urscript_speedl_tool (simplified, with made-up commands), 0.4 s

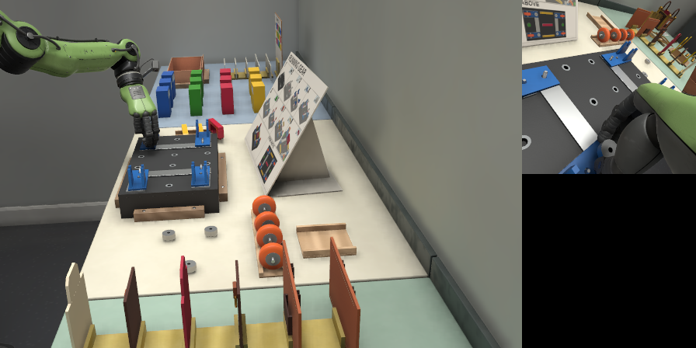R -298 483 1367, -1 100 2, 45 2 -89, 18, tips 15 28 125, 24 59 125, 5 62 125, -10 43 56. Base. Camera 566, -1 39 92, 100 3 0

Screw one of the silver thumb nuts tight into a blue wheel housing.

speedl(in_tool([-0.002, 0.001, -0.001, -0.05, 0.00, 0.76]), a=5)
rq_move(249)
set_thumb([0.000, 0.000, 0.000])
set_index([0.000, 0.000, 0.000])
set_middle([0.000, 0.000, 0.000])
set_ring([0.000, 0.000, 0.000])
set_base([0.000, 0.000, 0.000])
